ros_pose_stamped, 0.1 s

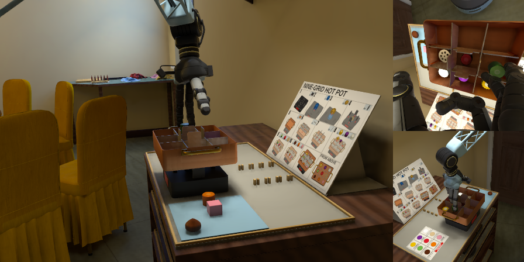R 715 -3 207, -6 -28 -96, 19 94 -29, 152, tips 0 -117 161, 30 107 170, 0 64 179, -30 -25 119. Camera 254 -1009 424, 40 89 -23, 90 -42 -4
pose: {position: {x: 0.7145, y: -0.0028, z: 0.2071}, orientation: {x: -0.097, y: -0.985, z: 0.144, w: 0.014}}
gripper: {position: 0.1523}
thumb: {thumb_x: 0.0000, thumb_y: -0.1172, thumb_z: 0.1606}
index: {index_x: 0.0303, index_y: 0.1066, index_z: 0.1705}
middle: {middle_x: 0.0000, middle_y: 0.0643, middle_z: 0.1789}
ring: {ring_x: -0.0303, ring_y: -0.0253, ring_z: 0.1193}

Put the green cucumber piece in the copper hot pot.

pose: {position: {x: 0.7157, y: -0.0027, z: 0.1989}, orientation: {x: -0.093, y: -0.985, z: 0.144, w: 0.014}}
thumb: {thumb_x: 0.0000, thumb_y: -0.1168, thumb_z: 0.1609}
index: {index_x: 0.0303, index_y: 0.0960, index_z: 0.1764}
middle: {middle_x: 0.0000, middle_y: 0.0769, middle_z: 0.1766}
ring: {ring_x: -0.0303, ring_y: -0.0251, ring_z: 0.1197}
